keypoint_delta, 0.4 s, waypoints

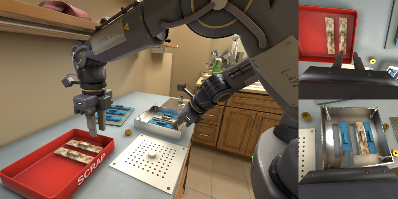R 117 274 509, -43 80 42, 49 -19 85, 0. L -154 231 382, -1 100 0, 35 0 94, 30. Base. Camera 301, 1 31 95, 100 -3 0

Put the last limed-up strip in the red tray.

R499509502503503497503503497 L589503577500500501502500500 B500500500
